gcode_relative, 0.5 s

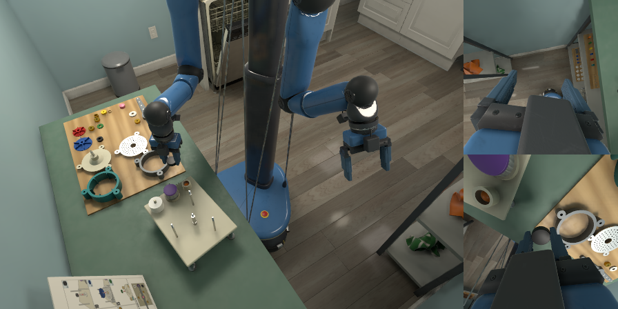R 411 -99 113, 0 -1 -100, 38 -92 1, 37. L 254 497 267, 24 40 -88, 66 -73 -15, 94. Base. Camera 838 447 930, -52 -35 -78, -52 86 -4

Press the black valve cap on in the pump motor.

T1 G91 G1 X42.2 Y86.6 Z23.2 A-0.2 B0.2 C-1.5 S28.3
